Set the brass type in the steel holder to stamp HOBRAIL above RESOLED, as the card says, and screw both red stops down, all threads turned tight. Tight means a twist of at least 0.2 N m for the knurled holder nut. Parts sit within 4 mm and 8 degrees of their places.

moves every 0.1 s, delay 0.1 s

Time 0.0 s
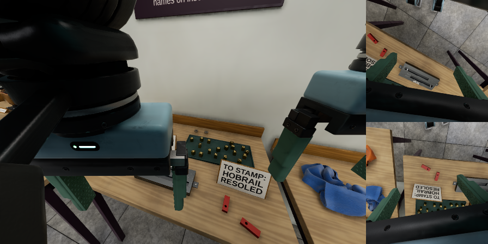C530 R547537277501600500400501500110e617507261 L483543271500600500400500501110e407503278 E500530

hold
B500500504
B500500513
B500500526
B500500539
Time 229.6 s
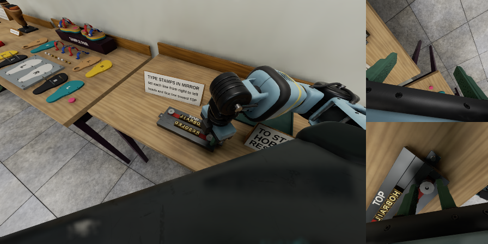C556 R524600301500600500540501408036e599563312 L409533284500600500404500471110e369511226 E483556

R498472501500488499530e498469510
R496473504500473500500e496466508
R493477506500459500500e495471507
R492479507500451500500e491480506
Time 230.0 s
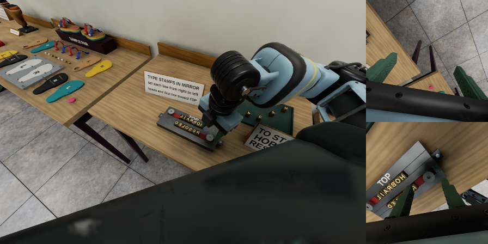C556 R523589303500600500571500430066e597550316 L409534284500600500404500471110e369511226 E483556

R491480507501448500500e491482506
R491480507501448500500e492479505
R491480507501447500500e491483504
R492481507501447500500e492481503
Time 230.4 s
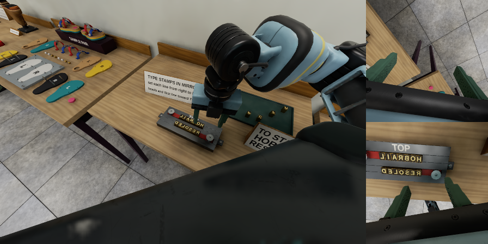C556 R519580306500600500600500501066e593542318 L409534284500600500404500471110e369511226 E483556

R492482507500448500500e492483503
R492483506500455500500e492488503
R494486505501464500500e495485501
R497493503501479500500e499488500
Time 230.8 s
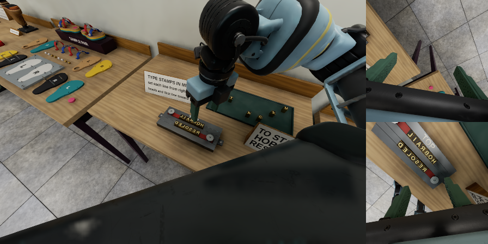C556 R516572308500600500578500563066e590534319 L409533284500600500404500471110e369511226 E483556

R499497501500492500500e500493499
hold
hold
hold
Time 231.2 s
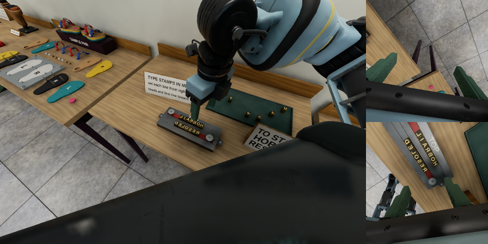C556 R515573309500600500573500569066e590533319 L409534284500600500404500471110e369511226 E483556

hold
R500500500
hold
hold
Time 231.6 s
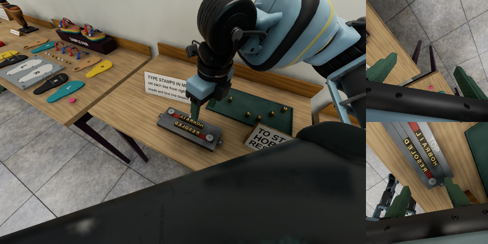C556 R515572309500600500573500568066e590533319 L409534284500600500404500471110e369511226 E483556

hold
hold
hold
hold
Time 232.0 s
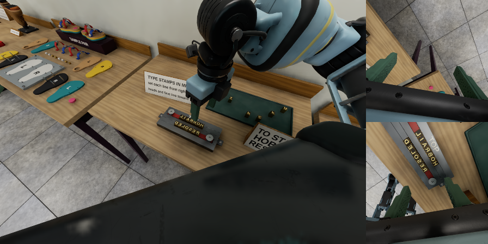C556 R515572309500600500573500568066e590533319 L409534284500600500404500471110e369511226 E483556

done
